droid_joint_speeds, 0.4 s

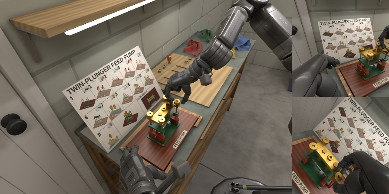R joints 139 38 -117 121 78 -68 87, 478 -122 165, 0 0 -100, 100 -3 0, 27, tips 15 26 124, 24 68 125, 6 68 125, -10 40 66, -21 39 59. L joints 82 60 -66 105 105 -45 20, 519 139 152, -13 -60 -79, -89 43 -18, 96, tips 15 12 123, 21 -106 124, 4 -106 125, -13 -107 122, -28 -104 102. Torso joints 194. Base. Camera 426 362 610, 26 -71 -65, -96 -28 -8

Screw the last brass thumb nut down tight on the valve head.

[-0.30, 0.40, 0.22, -0.25, 0.74, 0.62, -2.35, 0.72, 0.000, 0.000, 0.000, 0.000, 0.000, 0.000, 0.000, 0.000, 0.000, 0.000, 0.000, 0.000, 0.000, 0.000, 0.000, 0.00, 0.00, 0.00, 0.00, 0.00, 0.00, 0.00, 0.00, 0.000, 0.000, 0.000, 0.000, 0.000, 0.000, 0.000, 0.000, 0.000, 0.000, 0.000, 0.000, 0.000, 0.000, 0.000, 0.000, 0.000, 0.000, 0.000]
